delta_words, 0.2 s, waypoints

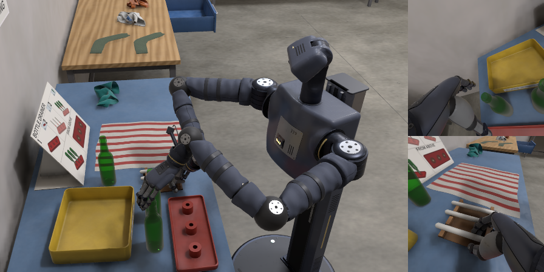R -107 1133 1252, -46 85 -26, -18 20 96, 21, tips 15 31 125, 24 68 125, 7 67 125, -10 40 66, -21 39 60. L -124 911 946, 0 100 0, 88 0 48, 96, tips 15 12 123, 21 -106 124, 4 -106 125, -13 -107 122, -28 -104 102. Base. Camera 1163, 1 58 81, 100 -2 0

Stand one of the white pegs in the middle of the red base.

R left 1 down 2 away 1 tipnear 1 close 4t500506500i500500500m500502500r500500500l500500500 L left 1 away 1 tipaway 0 B500500500
